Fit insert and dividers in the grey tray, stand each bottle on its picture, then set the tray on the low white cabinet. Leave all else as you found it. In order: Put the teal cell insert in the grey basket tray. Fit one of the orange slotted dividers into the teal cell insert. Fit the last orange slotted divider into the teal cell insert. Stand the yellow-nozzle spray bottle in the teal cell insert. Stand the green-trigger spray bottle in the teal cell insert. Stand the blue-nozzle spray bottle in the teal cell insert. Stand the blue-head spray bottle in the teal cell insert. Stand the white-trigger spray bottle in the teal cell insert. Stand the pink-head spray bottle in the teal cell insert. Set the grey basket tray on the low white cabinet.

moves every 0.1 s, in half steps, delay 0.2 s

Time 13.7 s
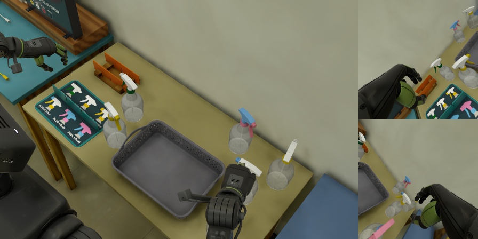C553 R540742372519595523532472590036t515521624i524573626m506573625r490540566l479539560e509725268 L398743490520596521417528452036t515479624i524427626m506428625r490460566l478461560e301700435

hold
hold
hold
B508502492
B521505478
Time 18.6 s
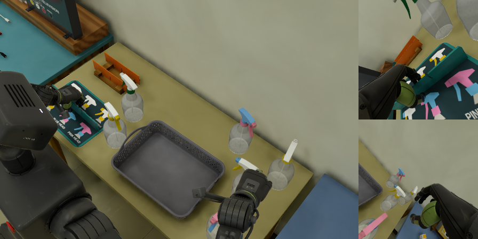C553 R551742370521596521543472586036t515521624i524573626m506573625r490540566l479539560e507725271 L396819507490597521431508428023t515473624i524434625m506435625r490460566l479461560e328724469

Li500504500m500505500
Lt500497500i500504500m500504500
Lt500497500i500504500m500504500
Lt500497500i500504500m500505500
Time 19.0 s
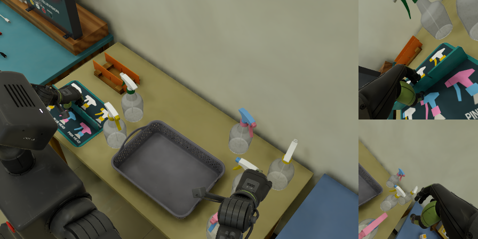C553 R551742370521596521543472586036t515521624i524573626m506573625r490540566l479539560e507725271 L396819507490597521431508428015t515470624i524438625m506440625r490460566l479461560e328724469

Lt500497500i500504500
Lt500496500i500505500m500505500
Li500505500m500505500
Lt499496500i499505500
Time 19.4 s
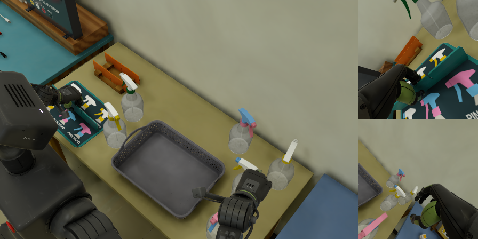C553 R551742370521596521543472586036t515521624i524573626m506573625r490540566l479539560e507725271 L396819507490597521431508428007t516466624i524443625m506445625r490460566l479461560e328724469

Lt499500500m500501500
Lt501484494i498507497m500507495r500500498l500499498
Lt504469485i496514493m499515491r500500497l501500497
L500494500t506458475i495519489m498520487l501500497
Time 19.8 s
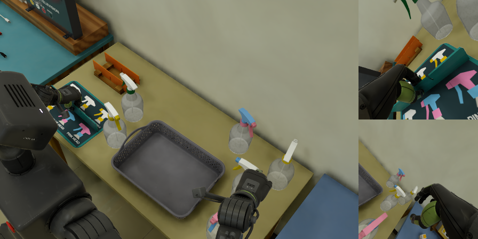C553 R551742370521596521543472586036t515521624i524573626m506573625r490540566l479539560e507725271 L396819507490597521431508428002t515465624i524448626m506448626r490460566l479461560e328724469

L500468500t506461476r500500497l501499497
L500436500t506461477i496520489r500500497l501500497
L500412500m498520487r500500497l500500498
L501398498r500500497l500500498
